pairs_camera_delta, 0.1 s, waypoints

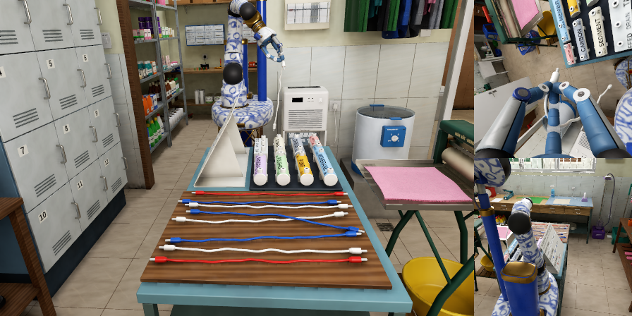R 191 -437 1414, 57 82 -1, -35 26 90, 0, tips 0 -8 148, 5 3 147, -8 7 148. Base. Camera 1345, -4 -93 -37

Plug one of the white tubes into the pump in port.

position x=+0 y=+0 z=+0 rotation rx=-0.3 ry=-0.7 rz=+0.1 thumb thumb_x=+0 thumb_y=+8 thumb_z=-4 index index_x=-7 index_y=-4 index_z=-5 middle middle_x=+11 middle_y=-8 middle_z=-6 | base forward=+0 left=+12 turn_left=+0.0
